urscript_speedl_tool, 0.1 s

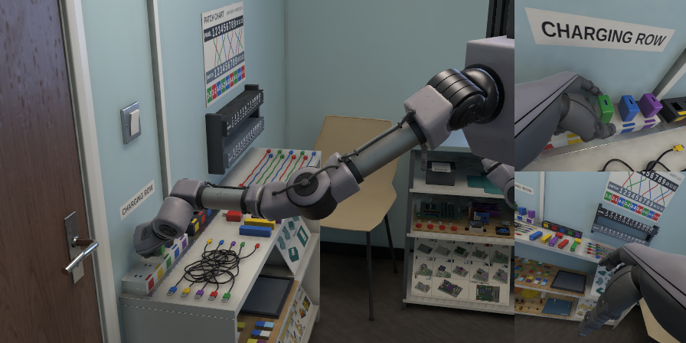R 443 632 1834, -37 92 -15, -83 -26 49, 96, tips 15 -12 123, 26 105 124, 5 106 125, -16 106 122, -40 102 103. L -266 709 1444, 19 74 65, 98 -7 -21, 27, tips 21 -24 126, 25 -98 126, 5 -34 76, -11 -33 67, -26 -32 61. Base. Camera 785, -1 34 94, 100 3 0

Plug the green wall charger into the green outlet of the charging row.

speedl(in_tool([0.000, 0.000, 0.000, 0.00, 0.00, 0.00]), a=5) # right
rq_move(0) # right
set_thumb([0.000, 0.000, 0.000]) # right
set_index([0.000, 0.000, 0.000]) # right
set_middle([0.000, 0.000, 0.000]) # right
set_ring([0.000, 0.000, 0.000]) # right
set_little([0.000, 0.000, 0.000]) # right
speedl(in_tool([0.000, 0.000, 0.000, 0.00, 0.00, 0.00]), a=5) # left
rq_move(191) # left
set_thumb([0.000, 0.000, 0.000]) # left
set_index([0.000, 0.026, -0.002]) # left
set_middle([0.000, 0.000, 0.000]) # left
set_ring([0.000, 0.000, 0.000]) # left
set_little([0.000, 0.000, 0.000]) # left
set_base([0.000, 0.000, 0.00])
